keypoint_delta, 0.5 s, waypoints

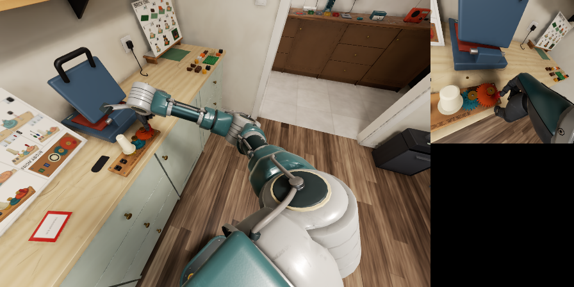R -292 464 449, -11 99 -4, -44 -1 90, 14, tips 15 27 124, 15 67 125, 7 43 73, -10 40 63, -22 40 56. Base. Camera 573, 0 80 60, 100 0 0

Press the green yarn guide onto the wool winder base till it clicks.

R581530418433475456427475463t500500500i500500500m500500501r500500503l501499504 B500500500
